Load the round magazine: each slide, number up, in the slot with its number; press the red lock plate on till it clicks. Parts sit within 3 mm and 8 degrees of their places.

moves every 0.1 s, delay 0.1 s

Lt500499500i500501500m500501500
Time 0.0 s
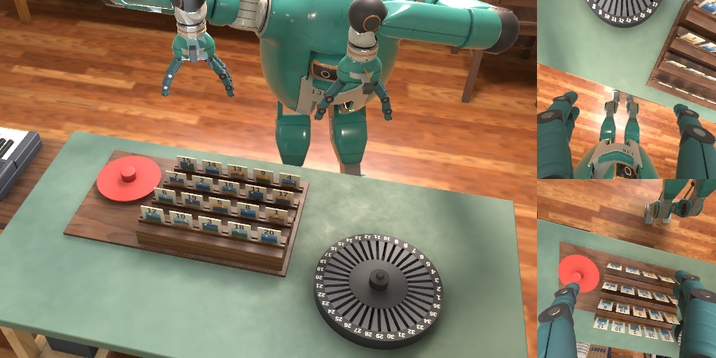C545 R461700520500600500600500507126t500425646i512574647m488574647e411664571 L548697499500600499400500493126t500575645i512426647m488426647e618658516

R494502502500502500500 L501501503500497500500t500491500i500509500m500509500e503496502
R485505504500505500500 L502504508500492500500t500488500i500512500m500512500e507490505
R471509507500510500500 L504507516500484500500t500489500i500511500m500511500e511490506
R458512510500515500500 L507511523500477500500t500491500i500511500m500511500e514493506
R448515513500518500500 L508513528501472500500t500493500i500511500m500511500
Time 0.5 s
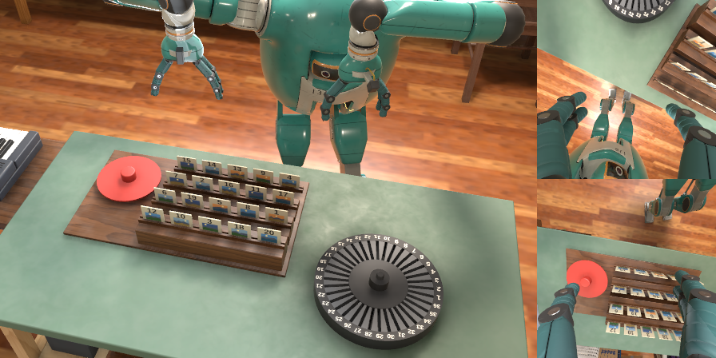C545 R452702522500600500600500496126t500425646i512574647m488574647e409666577 L549700503500600499403500476108t500563646i512438647m488438647e620655518

R444516514500519500500 L509513530501470500500t500494500i500511500m500511500
R446516514500519501500e497510538 L509514531501470500500t500494500i500511500m500511500
R453515512500517501500 L509515531501470500500t500494500i500511500m500511500
R464511509500513501500 L509515531501469500500t500493500i500511500m500511500e511499504
R476507506500508500500 L509515531501469500500t500492500i500511500m500511500e510499504
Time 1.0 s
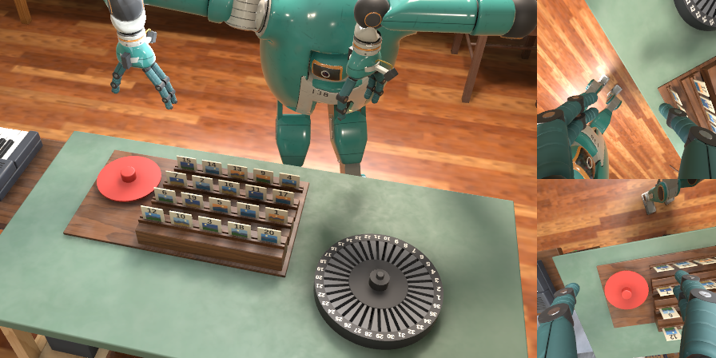C545 R424711529500600500593500464126t500425646i512574647m488574647e406673597 L554708520500600500430500428082t500554646i512454647m488454647e628653521

R487503503500504501500 L509514530501469500500t500491500i500512500m500512500
R495501501500502501500 L509513530500469500500t500491500i500512500m500512500
L508514530500471500500t500491500i500512500m500512500
L507513528501473500500t500491500i500513500m500513500
L506510521501478500500t500489500i500513500m500513500
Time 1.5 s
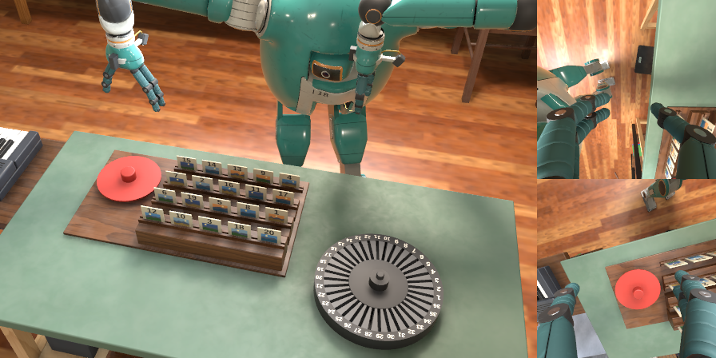C545 R419712531500600500591500458126t500425646i512574647m488574647e406674601 L559716538500600499484499401050t500540646i512473647m488473647e632650524

L504506514501485500500t500488500i500506500m500506500
L503504507501492499500t500487500i500506500m500506500
Lt500487499
L500500500t500495499i500506499m500506499
Lt500485494i500513495m500513495
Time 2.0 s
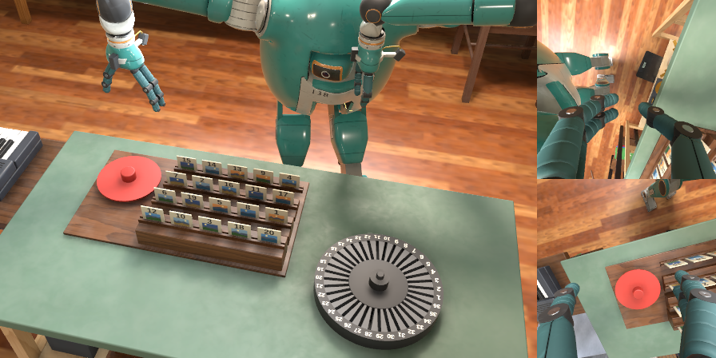C545 R419712531500600500591500458126t500425646i512574647m488574647e407674601 L560718541501600500498500400025t500523646i512482647m488482647e632649525

Lt500496499i500502499m500502499
Lt500489497i500506498m500506498 B501499499
Lt500503502i500496502m500496502 B502495497
Lt500503502i500494502m500494502 B505489494
B507483491
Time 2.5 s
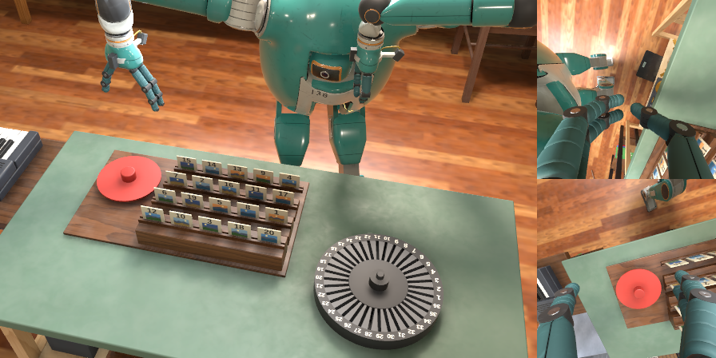C545 R418712531500600500591501458126t500425646i512574647m488574647e406674601 L559718541500600500497500400010t500515643i512488645m488488645e631649524

L498500499500500500500 B509478488
R499501499 B511475486
B513471483
B515468482
B515465480
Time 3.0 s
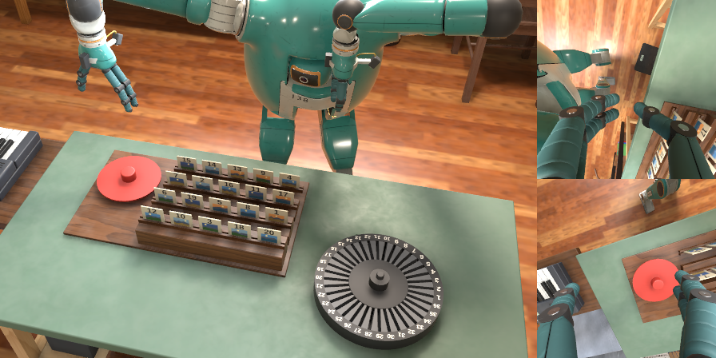C545 R402712531500600500588500453126t500425646i512574647m488574647e394674601 L543718533500600500492500400019t500519645i512483647m488483647e615649514

B516463480
B516463479
B516464479
B515465480
B515466481
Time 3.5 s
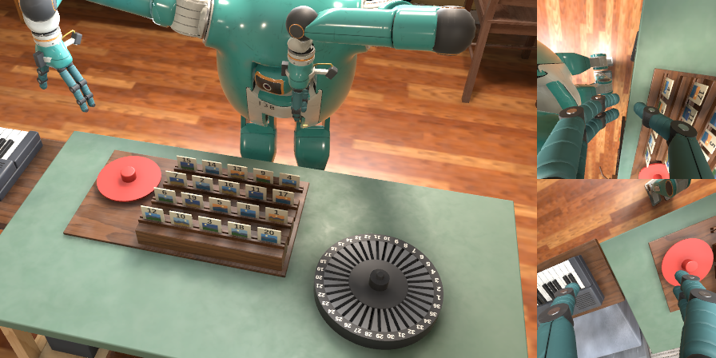C545 R376712532500600500584500447126t500425646i512574647m488574647e375674603 L517718524500600500484500401019t500519645i512482647m488482647e589649500

L500500501 B514468482
B512472484
B510476486
B508481489
B507485492
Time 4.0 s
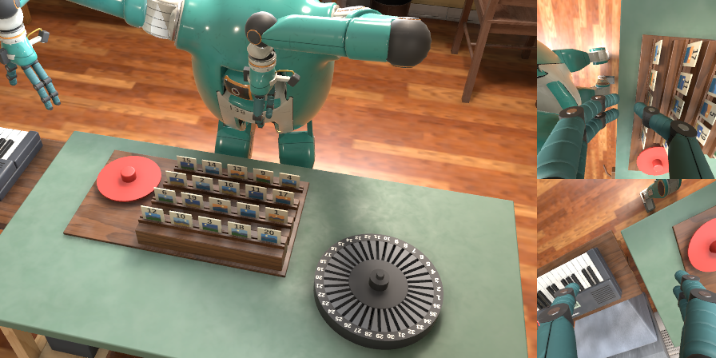C545 R357712535500600500581500441126t500425646i512574647m488574647e359674606 L497718518500600500478500402019t500519645i512482647m488482647e566649489

B505490495
hold
hold
hold
L504497497
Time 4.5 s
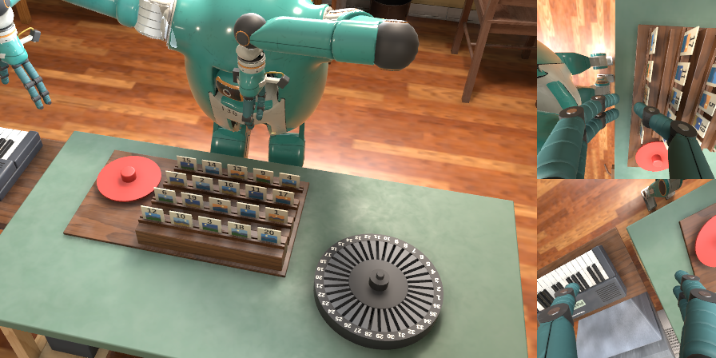C545 R353712536500600500580500440126t500425646i512574647m488574647e355674607 L493718517500600500477500403019t500519645i512482647m488482647e560649486

L508495491
L520498480
L531504470499500500500
L537515464
L537526464499500500500
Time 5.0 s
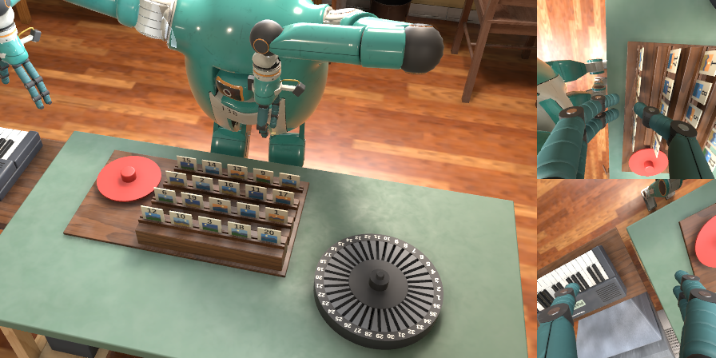C545 R353712536500600500580500441126t500425646i512574647m488574647e355674607 L505719506500600499477499403019t500519645i512482647m488482647e577654489

L528537473
L518541483e517520502
L508534492e505514498
L502522498e500511496
L500511500499500500500
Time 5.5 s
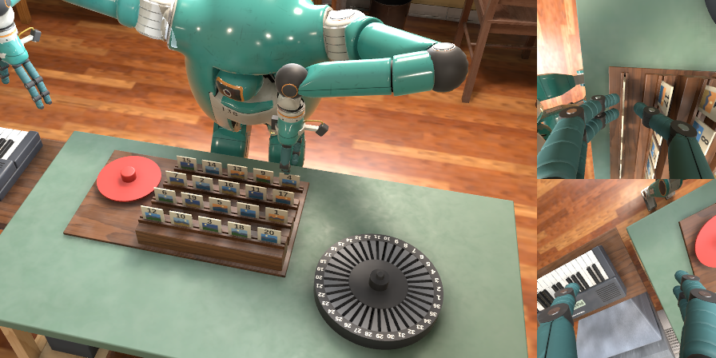C545 R353712536500600500580500440126t500425646i512574647m488574647e355675607 L514736497500600499477499403019t500519645i512482647m488482647e587664490

hold
hold
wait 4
L499499500
hold
hold
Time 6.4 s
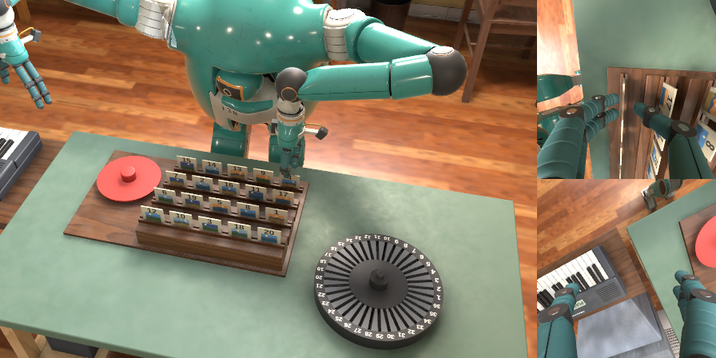C545 R353712536500600500580500441126t500425646i512574647m488574647e355674607 L514737497500600498477498403019t500519645i512482647m488482647e586665489

hold
L502508502t500496500i500505500m500505500
L504516503
L504517503t500496500i500505500m500505500
L502513501t500496500i500506500m500506500
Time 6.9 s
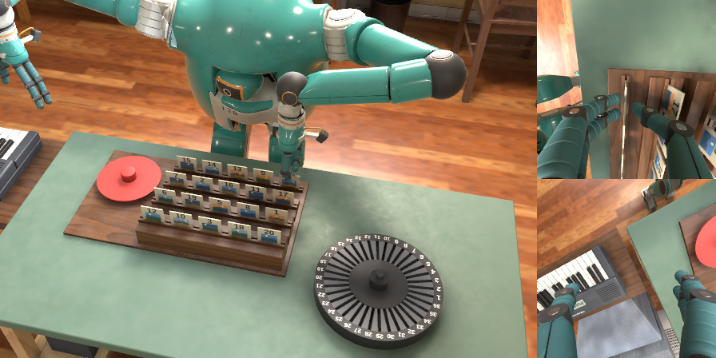C545 R353712536500600500580500441126t500425646i512574647m488574647e355674607 L515742498500600499477499403012t500515645i512486647m488486647e587667489

L500507500t500496500i500505500m500505500
Lt500496501i500506500m500506500
L500500500t500496501i500506500m500506500
L500498500t500495500
L500489500t500498499i500501499m500501499
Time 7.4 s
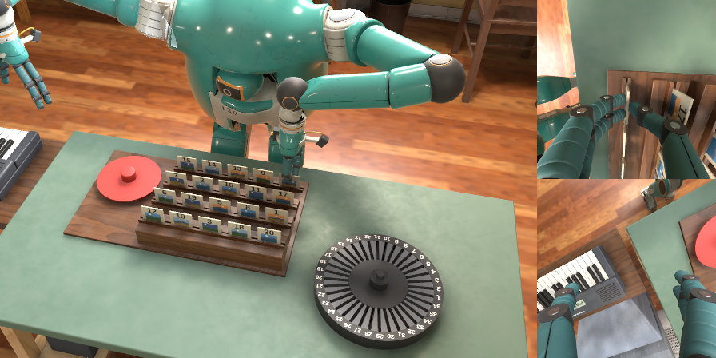C545 R353712536500600500580500441126t500425646i512574647m488574647e355674607 L515744498500600499477499403001t500511646i512493647m488493647e587669489

L503478496501500500500t500486493i500510495m500510495
L515472483501497501500t500475485i500520489m500519489
L529472469502494502500t500468479i500526485m500526485
L540479458502492504500t500470479
L545488452502491504500e536498534
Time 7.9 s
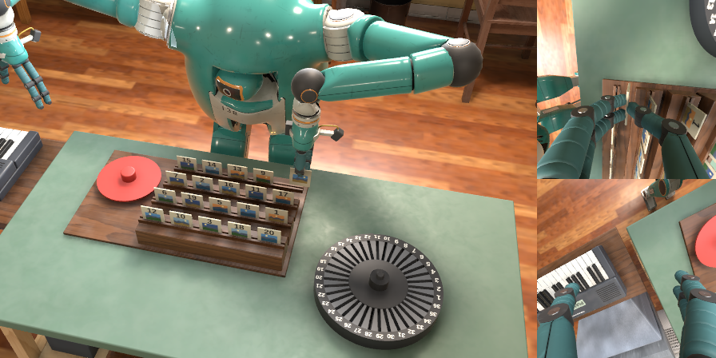C545 R353712536500600500580500441126t500425646i512574647m488574647e355674607 L523732489497600501483500401000t500508645i512494646m488494646e596665496

L547494450502491504500
L547496449501491504500t500471480i500526485
L548499449501491504500
L548500449501491504500
L548501450501490504500
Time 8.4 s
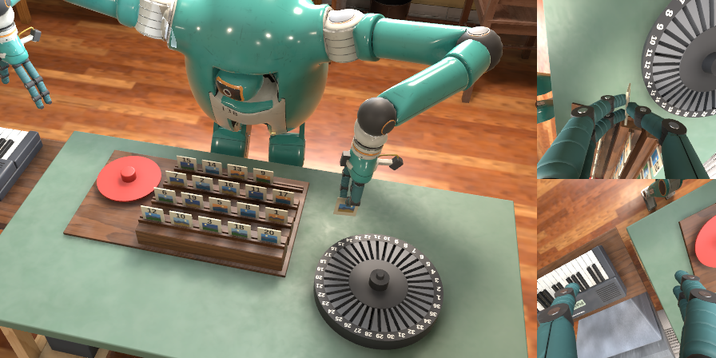C545 R353712536500600500580500440126t500425646i512574647m488574647e355675607 L548729462488599503500503400000t500507644i512494646m488494646e610666510

L547501450501490504500
L547501450500491504500
L545501452500491504500e490505486
L539502459500492503500
L530501467500494502500
